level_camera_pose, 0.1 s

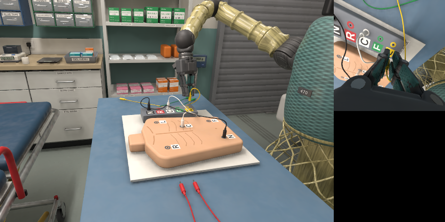R 105 309 925, 10 96 -26, 92 0 38, 10. Base. Camera 435, 1 40 92, 100 -3 0
R526577481510596474592500538010 B500500500

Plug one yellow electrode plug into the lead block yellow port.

R526578482510596474592500538000
